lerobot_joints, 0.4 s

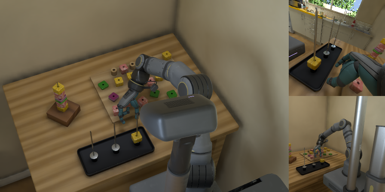R joints 24 34 28 94 23 79 -88, 400 85 67, -46 0 -89, 1 100 0, 25, tips 12 13 105, 12 65 105, 5 36 58. Torso joints 456. Base. Camera -440 434 1368, 56 -27 -79, -41 -91 2
{"j1.pos": 24.4, "j2.pos": 34.3, "j3.pos": 27.5, "j4.pos": 94.4, "j5.pos": 23.5, "j6.pos": 79.2, "j7.pos": -87.9, "grip.pos": 31, "thumb_x.pos": 12.5, "thumb_y.pos": 12.8, "thumb_z.pos": 104.6, "index_x.pos": 12.3, "index_y.pos": 65.2, "index_z.pos": 105.3, "middle_x.pos": 5.5, "middle_y.pos": 36.2, "middle_z.pos": 58.0, "t1.pos": 455.7, "forward.pos": 0.0, "left.pos": 0.0, "turn_left.pos": 0.0}

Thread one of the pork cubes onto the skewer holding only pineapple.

{"j1.pos": 17.8, "j2.pos": 58.1, "j3.pos": 22.9, "j4.pos": 52.3, "j5.pos": 21.5, "j6.pos": 93.0, "j7.pos": -74.2, "grip.pos": 32, "thumb_x.pos": 12.6, "thumb_y.pos": 12.9, "thumb_z.pos": 104.6, "index_x.pos": 12.3, "index_y.pos": 65.0, "index_z.pos": 105.3, "middle_x.pos": 5.5, "middle_y.pos": 36.2, "middle_z.pos": 62.0, "t1.pos": 455.7, "forward.pos": -0.1, "left.pos": 0.0, "turn_left.pos": 0.0}
